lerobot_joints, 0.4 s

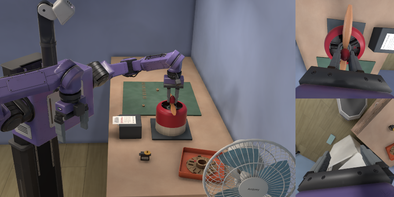R joints 152 53 63 116 -7 -121 98, 374 -199 1138, 0 0 -100, 0 100 0, 94. L joints 144 106 56 117 -33 -149 -162, 355 483 978, 0 0 -100, -84 -54 0, 28. Torso joints 700. Base. Camera 1163 -921 1803, -50 74 -45, 82 58 3
{"right_j1.pos": 151.8, "right_j2.pos": 53.0, "right_j3.pos": 62.5, "right_j4.pos": 115.6, "right_j5.pos": -7.3, "right_j6.pos": -120.9, "right_j7.pos": 97.9, "right_grip.pos": 100, "left_j1.pos": 144.3, "left_j2.pos": 106.2, "left_j3.pos": 55.9, "left_j4.pos": 117.0, "left_j5.pos": -32.7, "left_j6.pos": -148.8, "left_j7.pos": -161.8, "left_grip.pos": 30, "t1.pos": 699.7, "forward.pos": 0.0, "left.pos": 0.0, "turn_left.pos": 0.0}

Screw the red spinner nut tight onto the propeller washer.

{"right_j1.pos": 151.8, "right_j2.pos": 53.0, "right_j3.pos": 62.5, "right_j4.pos": 115.6, "right_j5.pos": -7.3, "right_j6.pos": -120.9, "right_j7.pos": 97.9, "right_grip.pos": 100, "left_j1.pos": 144.1, "left_j2.pos": 106.3, "left_j3.pos": 56.1, "left_j4.pos": 117.0, "left_j5.pos": -32.7, "left_j6.pos": -148.8, "left_j7.pos": -161.3, "left_grip.pos": 40, "t1.pos": 699.7, "forward.pos": 0.1, "left.pos": 0.0, "turn_left.pos": 0.0}
